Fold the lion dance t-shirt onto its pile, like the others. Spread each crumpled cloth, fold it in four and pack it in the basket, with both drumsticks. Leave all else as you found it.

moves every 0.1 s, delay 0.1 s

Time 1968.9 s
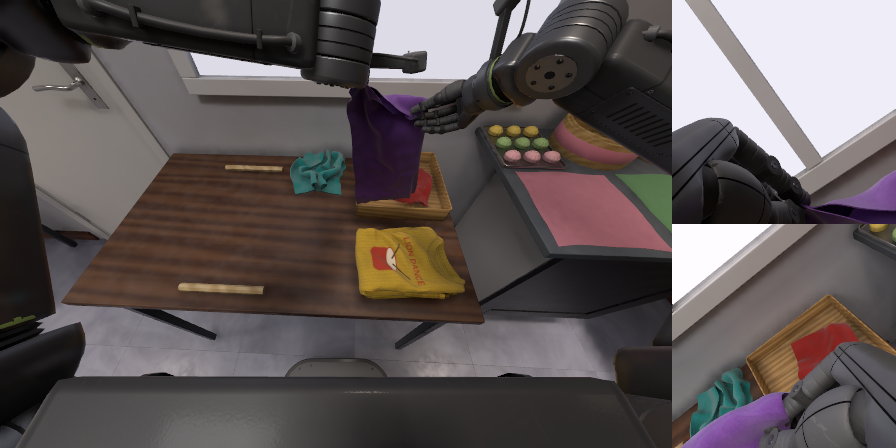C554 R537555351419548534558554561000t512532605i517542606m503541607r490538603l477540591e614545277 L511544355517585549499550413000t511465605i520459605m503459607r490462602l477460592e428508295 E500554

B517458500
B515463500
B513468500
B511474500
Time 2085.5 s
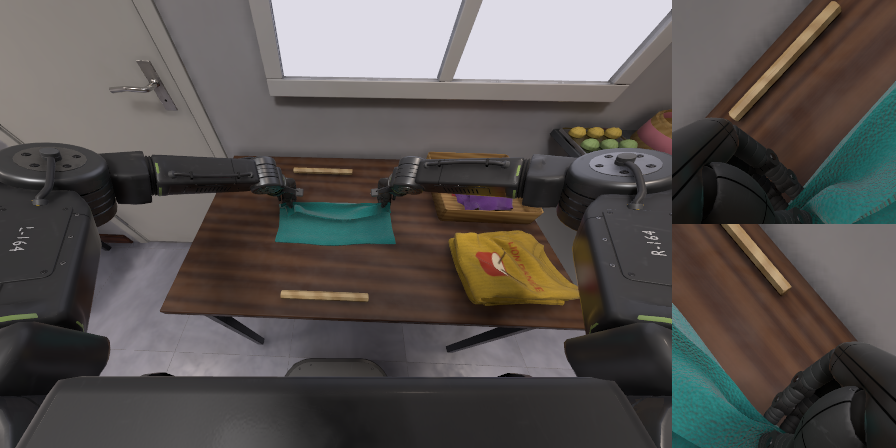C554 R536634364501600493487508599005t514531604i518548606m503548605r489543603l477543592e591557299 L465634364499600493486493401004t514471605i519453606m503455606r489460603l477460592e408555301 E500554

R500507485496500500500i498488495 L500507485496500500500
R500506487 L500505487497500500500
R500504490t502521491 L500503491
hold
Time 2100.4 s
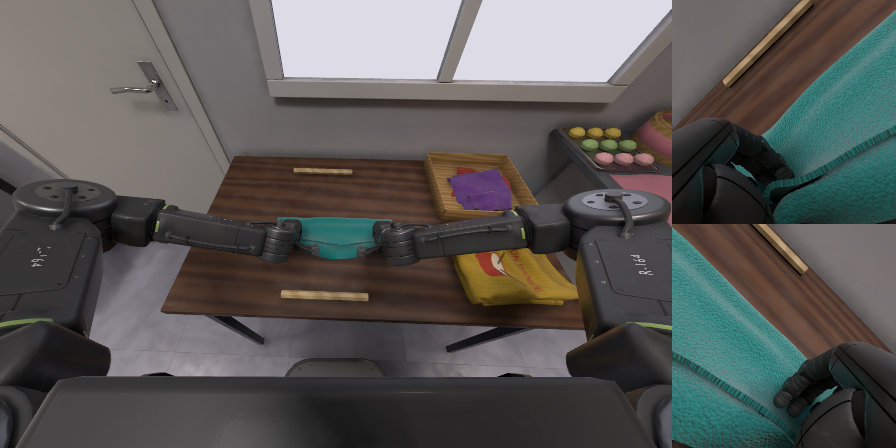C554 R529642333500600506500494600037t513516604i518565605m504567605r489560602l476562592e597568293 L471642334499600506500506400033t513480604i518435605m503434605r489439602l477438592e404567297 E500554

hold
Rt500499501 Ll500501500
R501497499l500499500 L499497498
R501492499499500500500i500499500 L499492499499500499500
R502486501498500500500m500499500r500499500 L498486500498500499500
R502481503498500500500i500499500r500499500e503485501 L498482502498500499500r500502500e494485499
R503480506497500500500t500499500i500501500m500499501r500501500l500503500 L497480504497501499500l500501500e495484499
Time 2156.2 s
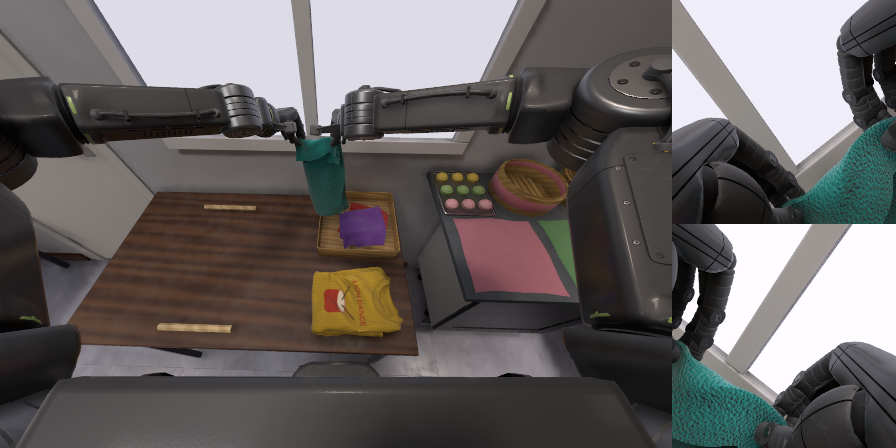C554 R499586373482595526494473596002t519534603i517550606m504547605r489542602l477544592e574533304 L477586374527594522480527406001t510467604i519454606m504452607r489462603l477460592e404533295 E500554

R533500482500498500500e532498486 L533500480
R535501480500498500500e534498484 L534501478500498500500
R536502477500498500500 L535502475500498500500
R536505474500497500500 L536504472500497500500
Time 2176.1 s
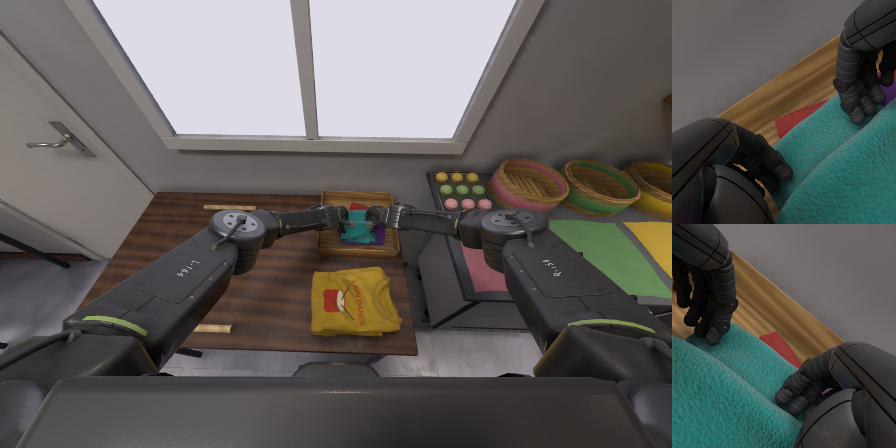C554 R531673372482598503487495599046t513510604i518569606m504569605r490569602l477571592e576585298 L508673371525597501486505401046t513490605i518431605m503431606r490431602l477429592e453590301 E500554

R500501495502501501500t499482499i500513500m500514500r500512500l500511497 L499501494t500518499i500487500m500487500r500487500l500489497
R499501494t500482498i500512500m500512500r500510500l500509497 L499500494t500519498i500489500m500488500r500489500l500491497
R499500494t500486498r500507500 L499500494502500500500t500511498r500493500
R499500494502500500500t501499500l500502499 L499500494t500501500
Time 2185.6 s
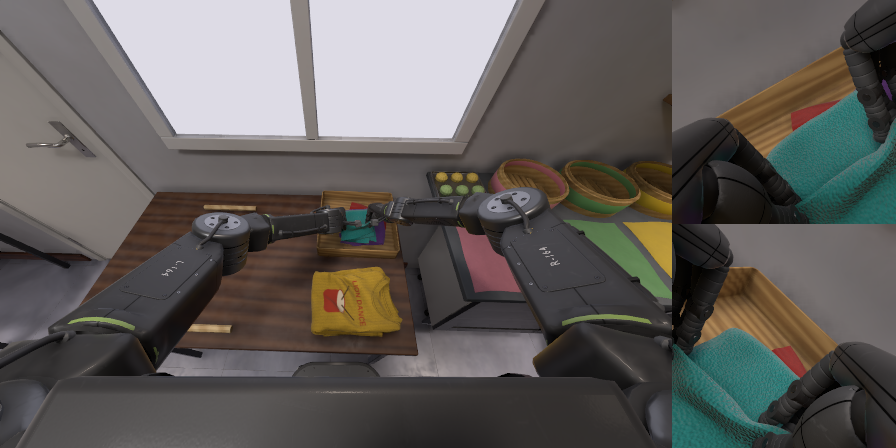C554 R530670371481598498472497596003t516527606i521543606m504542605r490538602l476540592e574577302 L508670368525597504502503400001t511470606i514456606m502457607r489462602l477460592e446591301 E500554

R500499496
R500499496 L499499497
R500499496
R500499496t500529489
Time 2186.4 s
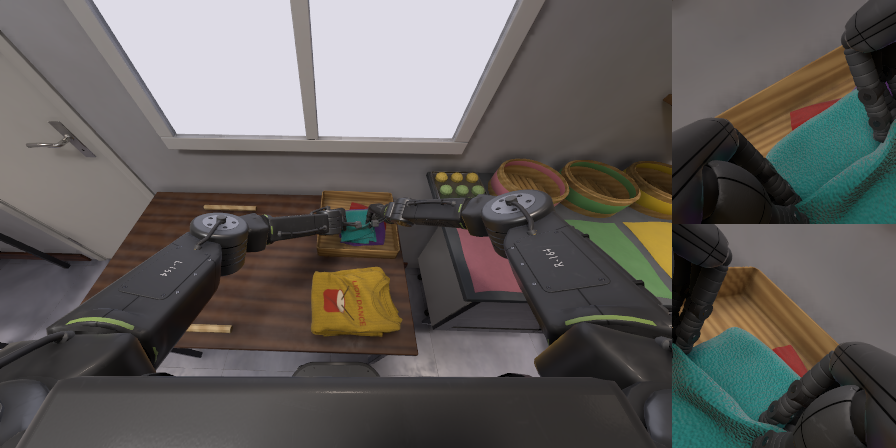C554 R531670371481598498472497596003t516527606i520543606m502542606r490538602l476540592e576578301 L508669367525597504502503400001t511470606i514456606m502457607r489462602l477460592e445591301 E500554

hold
hold
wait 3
R499494497500501500500 L499493499501501499500
R499487497501502500500 L499487500
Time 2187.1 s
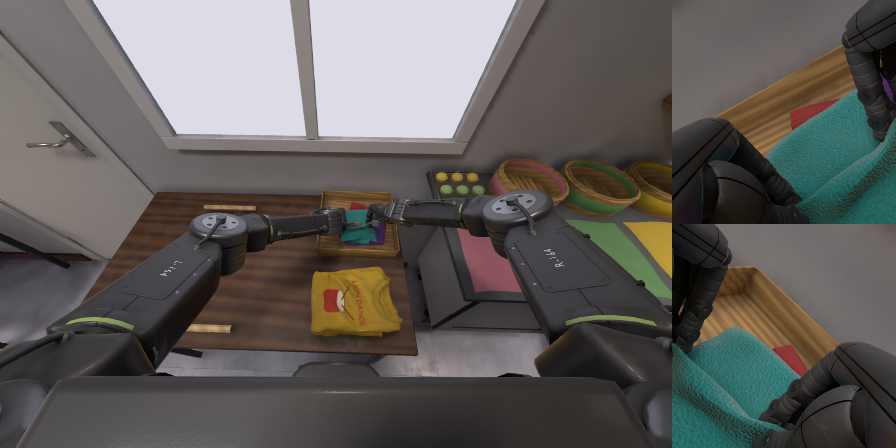C554 R531670370481598498472497596002t516528606i520544606m505542606r490538602l476540592e576578301 L508670367525597504502503400001t511470606i514456606m502457607r489462602l477460592e445591301 E500554

R499479497502504501500 L498479501502503500500e490487507
R499474498502505501500 L498474503502504500500
R500470500503505501500 L499470506503505500500
R500469503503505500500 L499470508503505500500
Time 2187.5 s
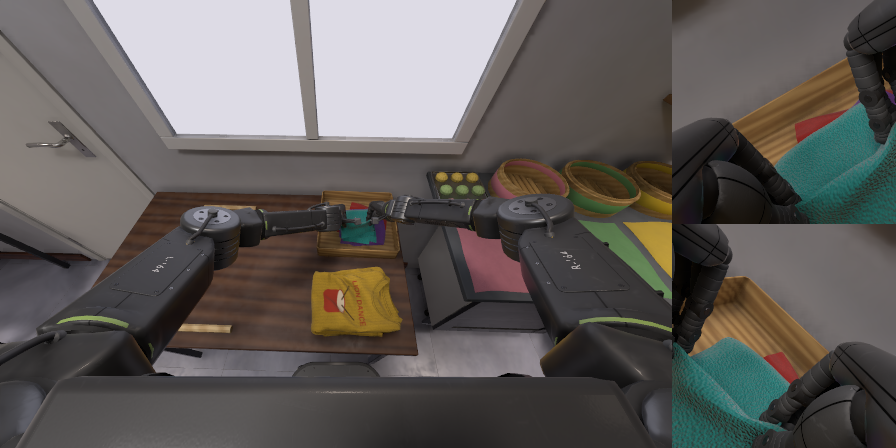C554 R530664370481598500476495597002t516528606i520544606m505542606r490538602l476540592e581578299 L508664368525597505499505400001t512470606i514456606m502457607r489462602l477460592e442588302 E500554

R500472506503504500500 L499473510503504500500
R499477507503504500500 L499477510502504500500
R499484505 L499484507
hold
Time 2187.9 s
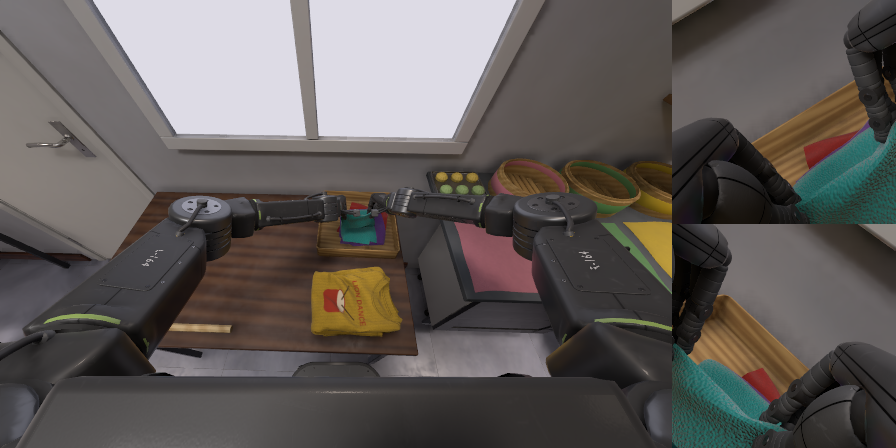C554 R531656372481598504480492598002t516528606i520544606m505542606r490538602l476540592e585576298 L508656371526596506494508400001t512470606i514456606m502457607r489462602l477460592e440583304 E500554

hold
L499498499501500500500
hold
hold
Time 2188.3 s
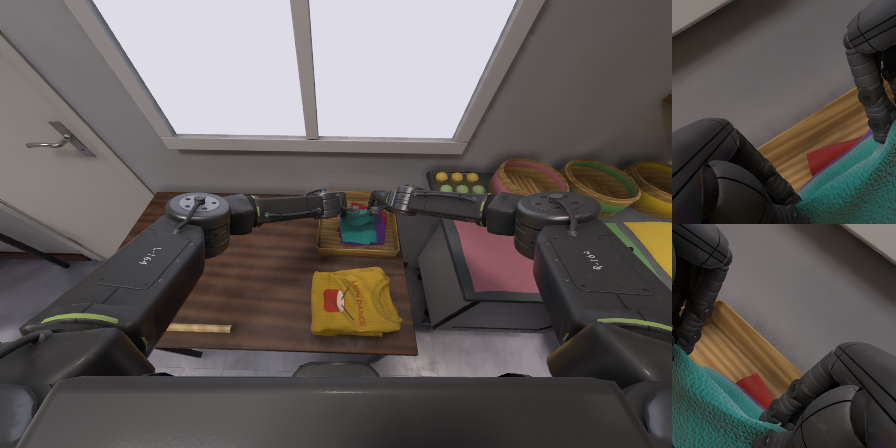C554 R531655373481598505481491598003t516528606i520544606m505542606r490538602l476540592e585575298 L508655372526596506493508401001t512470606i514456606m502457607r489462602l477460592e439582305 E500554

hold
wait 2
Re499499502 Le500500502
R500498498e501501502 Le499501503
Re503503502 L499498499e497503504
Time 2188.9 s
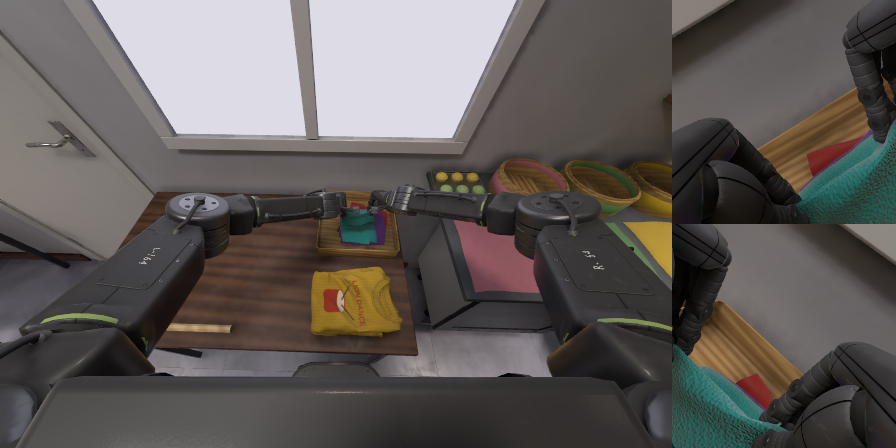C554 R531654373481598505481491598003t516528606i520544606m505542606r490538602l476540592e585574298 L508654372526596507493509401001t512470606i514456606m502457607r489462602l477460592e439582305 E500554

Re504505501 Le495506504
Re505506501 Le494508504
Re506508502 Le493510504
Re506509501 Le492511504
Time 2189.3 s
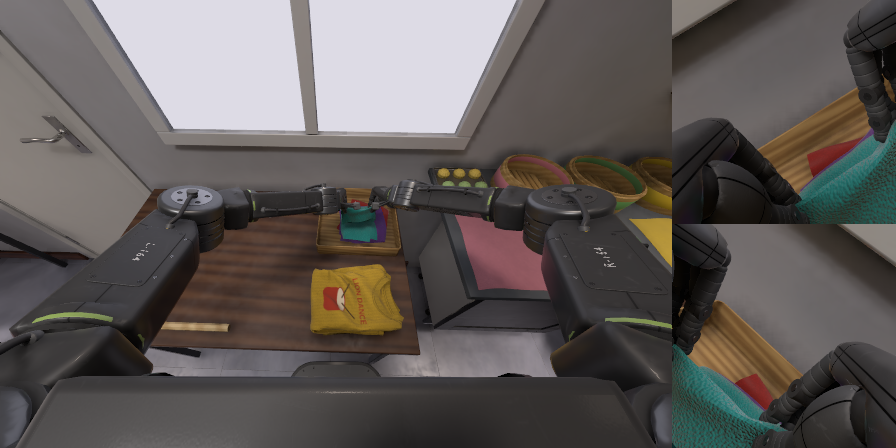C554 R531649373481598505481491598003t516528606i520544606m505542606r490538602l476540592e587571298 L508649372525596507493509401001t512470606i514456606m502457607r489462602l477460592e438578306 E500554

Re506509501 Le492512504
Re506510501 Le493512504
Re505510501 Le493512504
Re505511500 Le493513504
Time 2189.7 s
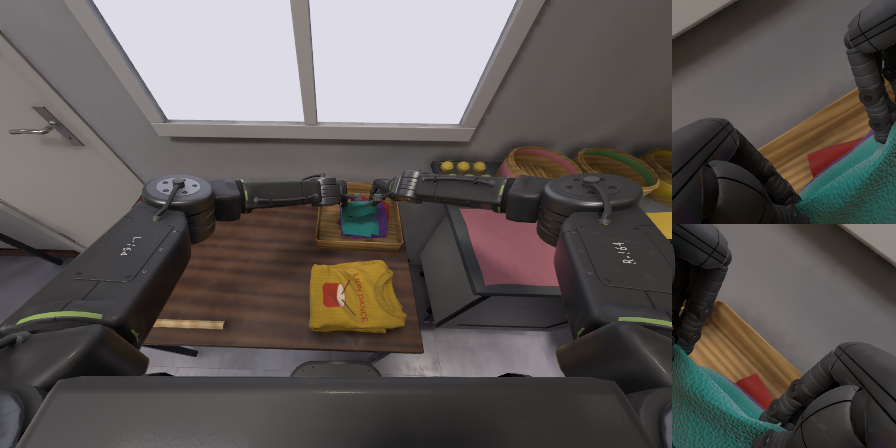C554 R531640373481598505481491598003t516528606i520544606m505542606r490538602l476540592e589565298 L508640372526596507494509401001t512470606i514456606m502457607r489462602l477460592e435573307 E500554

Re505511500 Le494513503
Re504511500 Le495512503
Re503511500 L499500498e496511502
R499500498e502510500 Le497510502
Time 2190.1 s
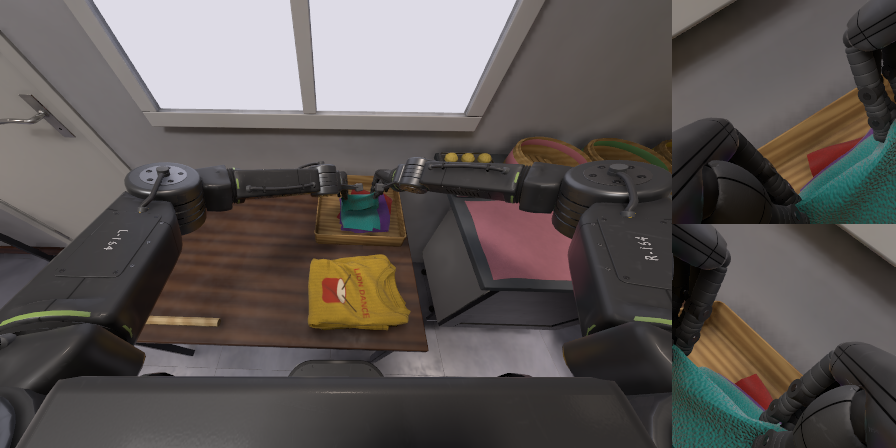C554 R531631373481598505481491598003t516528606i520544606m505542606r490538602l476540592e592559298 L508631372525596507493509401001t512470606i514456606m502457607r489462602l477460592e433568308 E500554

R500500499e502509500 Le498509501
Re501507500 Le498508501
R500500499
hold
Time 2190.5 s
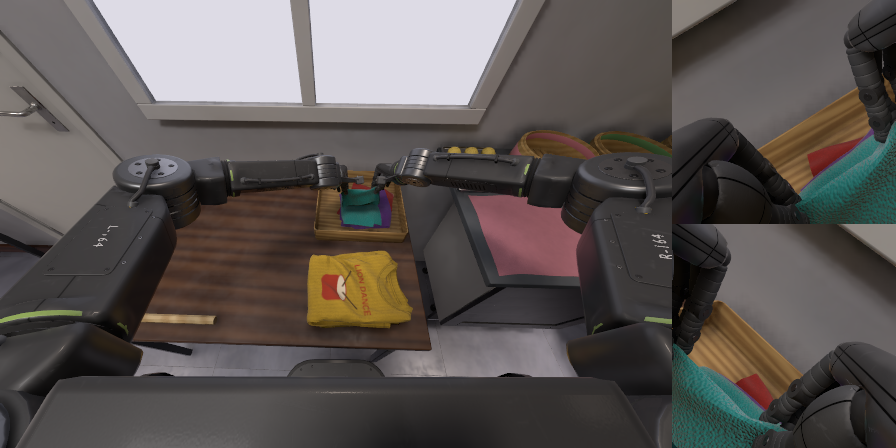C554 R531626373481598505481491598003t516528606i520544606m505542606r490538602l476540592e593557298 L508626372525596507493509401001t512470606i514456606m502457607r489462602l477460592e431565308 E500554

hold
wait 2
R499495500 L499495501
R499490502501501500500 L499491503501501500500
R499485504502502500500 L499485506501502500500
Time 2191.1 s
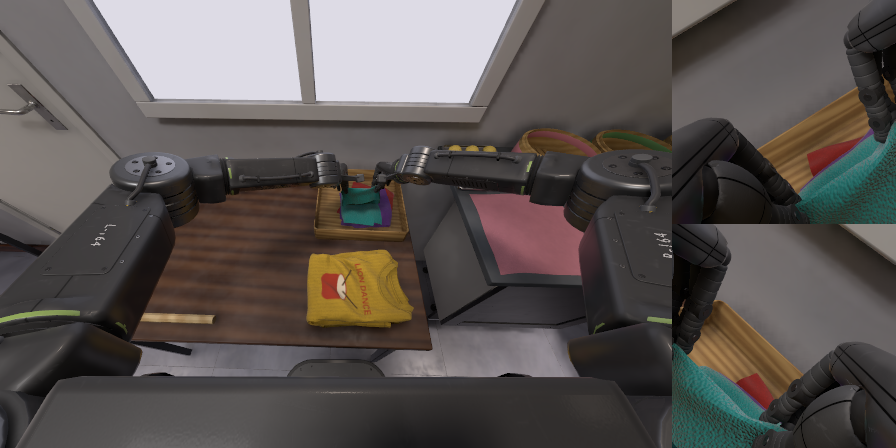C554 R531625373481598505481491598003t516528606i520544606m505542606r490538602l476540592e593556298 L508625372525596507493509401001t512470606i514456606m502457607r489462602l477460592e431564309 E500554

R499482506 L499482508502503500500
R498481508503503500500 L500480511502503500500
R498480510503503500500 L500480513503504500500
R498480512504504500500 L500480515504504500500
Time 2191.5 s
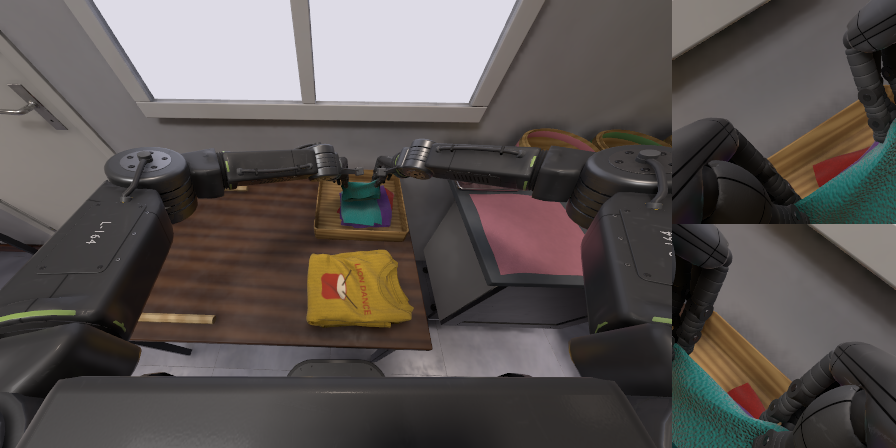C554 R530620375481598507483490598003t516528606i520544606m505542606r490538602l476540592e593554298 L508620374525596508491510401001t512470606i514456606m502457607r489462602l477460592e431562309 E500554

R498480514505504500500 L499480518505504500500
R498481516507505500500 L499481520506505500500
R498482519508505500500 L499482523507505500500
R498484522509505500500 L499484525508505500500
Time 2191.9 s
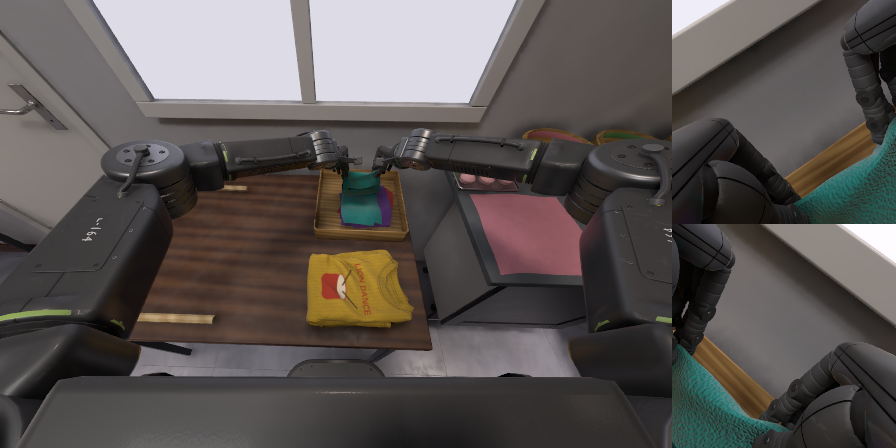C554 R530615379481597512487485598003t516528606i520544606m505542606r490538602l476540592e592553299 L508615380526596511487515402001t512470606i514456606m502457607r489462602l477460592e432560309 E500554

R498486524509505500500 L498486527509505500500
R498490526508505500500 L498490529509505499500e515499503
R499494527508505500500e481504510 L498494529508505499500
R498500527507505500500e478506511 L498500530507504499500
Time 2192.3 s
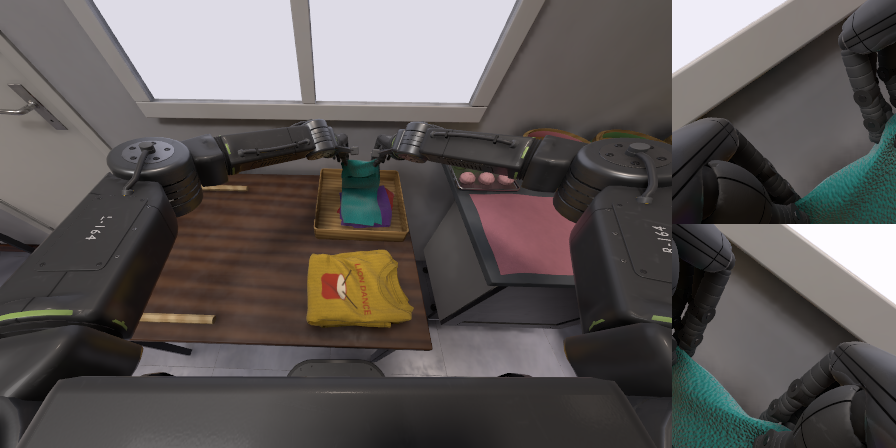C554 R530610387482596522492477597003t516528606i520544606m505542606r490538602l476540592e589554300 L508610388526595517481522404001t512470606i514456606m502457607r489462602l477460592e435559310 E500554

R499505527506504500500e476510512 L498504530506503500500
R498509524504503500500 L498508527505503500500
R498511520503502499500 L499510522504502500500
R499513514 L499512515
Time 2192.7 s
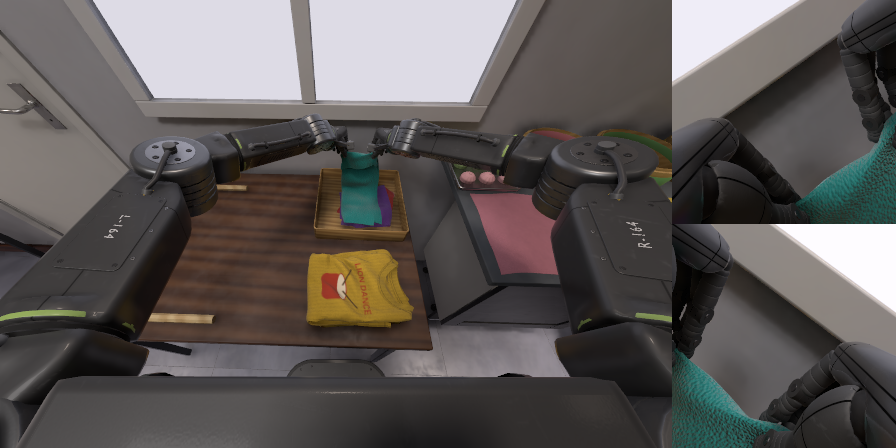C554 R530610395483595527496471596003t515528606i520544606m505543606r490538602l476540592e583555303 L508611397528594521478527406001t512470606i514456606m502457607r489462602l477460592e442560311 E500554

R499514508502501500500 L499514509
R499515503 L499515504
R500514501 L499515501
R500511500 L499512499
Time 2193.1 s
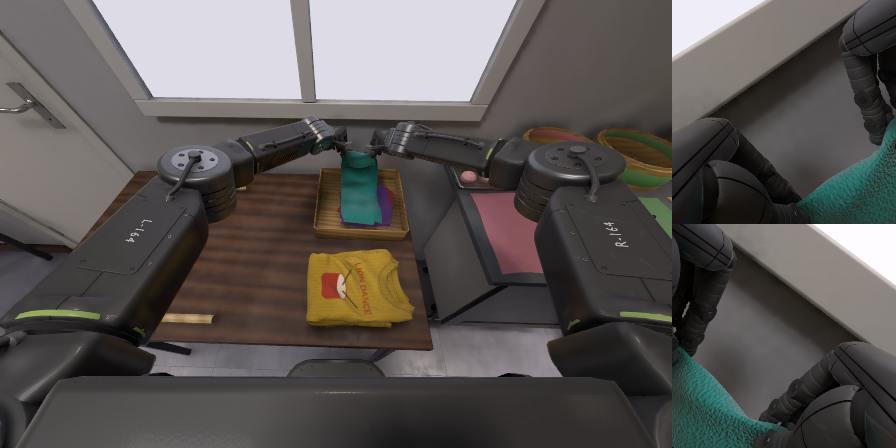C554 R529614400484594530497470595003t515528606i520544606m505543606r490538602l476540592e579558305 L508614402528593523476530408001t513470606i514456606m502457607r489462602l477460592e448563310 E500554

hold
hold
hold
hold
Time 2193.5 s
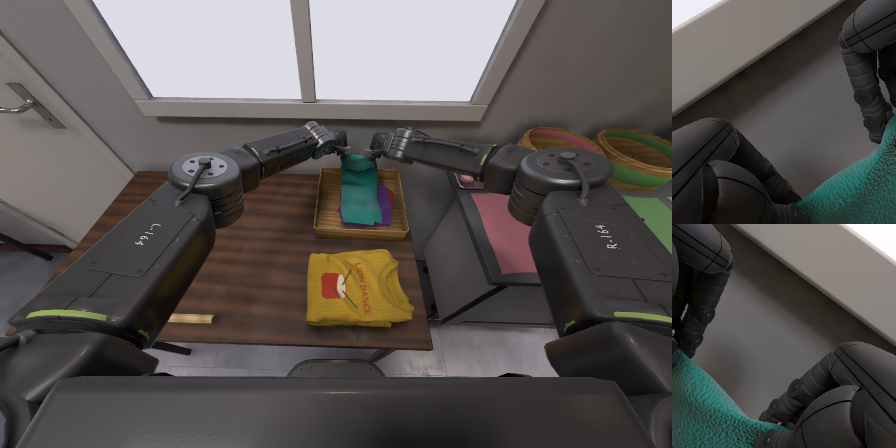C554 R529617400483594530497469595003t515528606i520544606m505543606r490538602l476540592e578560305 L508618403528593523476530408001t513470606i514456606m502457607r489462602l477460592e450566310 E500554

hold
hold
hold
R500499499
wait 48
R500500495498500500500 L500498492499500500500
R500500491497500500500 L500498488497499500500
R500499487495499500500 L500497482495499500500
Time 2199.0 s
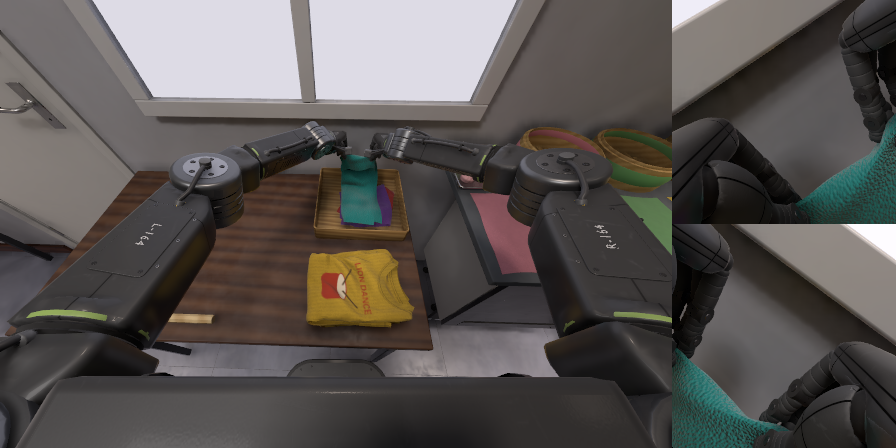C554 R529617400483594530497469595003t515528606i520544606m505543606r490538602l476540592e578560305 L508618403528593523476530407001t513470606i514456606m502457607r489462602l477460592e449566310 E500554

R500499484494499500500 L500498479494498500500
R500499481492499500500 L499498477492499500500
R500499479491498500500e506489499 L500499475491499500500
R500501477490498500500e506488497 L500501474490499501500e488492500
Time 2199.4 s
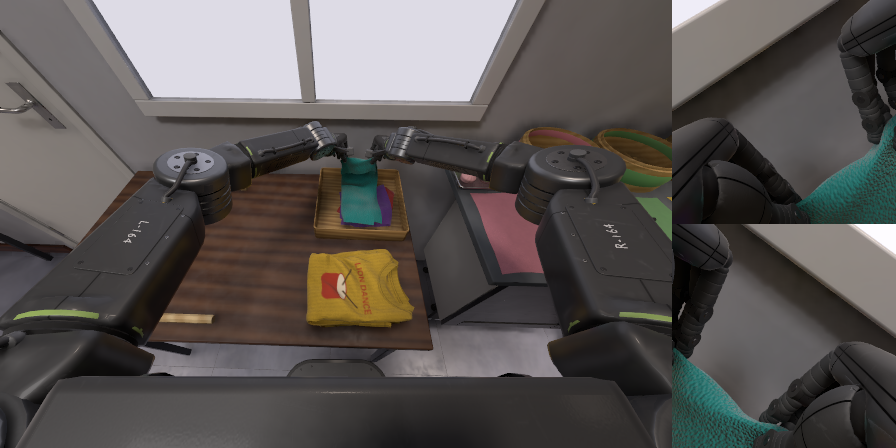C554 R530618396483596524497475597003t515528606i520544606m505543606r490538602l476540592e580559304 L508617398528594518478525406001t512470606i514456606m502457607r489462602l477460592e445563310 E500554

R501502476489498501500 L501502473490499501500e490492500
R501503475488498501500 L500504473489498501500e492492500
R501505475488499501500 L501505474489498501500
R501506476488498500500 L500507474488498501500
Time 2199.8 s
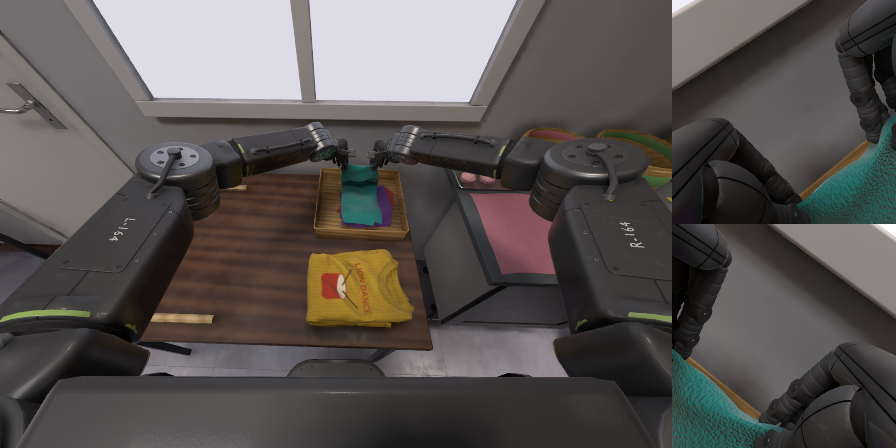C554 R530619389482597514495485599003t515528606i520544606m505542606r490538602l476540592e583556303 L508619390527596509479515403001t512470606i514456606m502457607r489462602l477460592e440561310 E500554

R501508476489498500500 L500509475488499501500
R501510477489498500500 L500510476489499500500
R500511478490498501500 L501511477490499500500
R500512480490499501500 L501512479491499500500
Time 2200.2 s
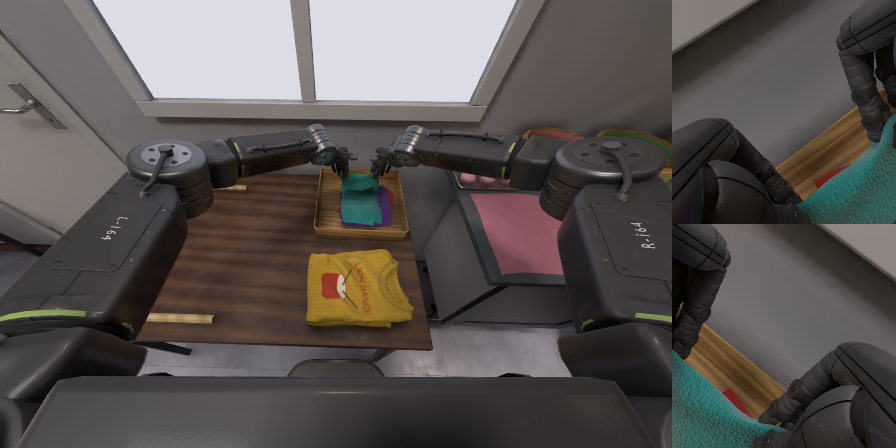C554 R530621382482598502493497600003t515528606i520544606m505542606r490538602l476540592e585554302 L508621383526597498481503402001t512470606i514456606m502457606r489462602l477460592e438561310 E500554

R500513482491499500500 L500513481491499500500
R500513484492499500500i496484493 L500512483492499500500
R500511486493499500500 L500511486494499500500
R500508490 L500507490496499501500
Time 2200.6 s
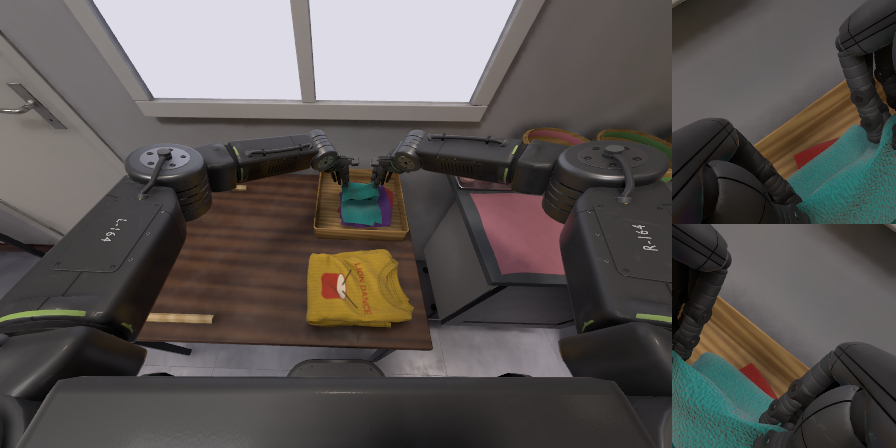C554 R530625377481598493492505600003t515528606i520544606m505542606r490538602l476540592e586556302 L508625377526596490482495402001t512470606i514456606m502457606r489462602l477460592e437562310 E500554

hold
hold
hold
hold
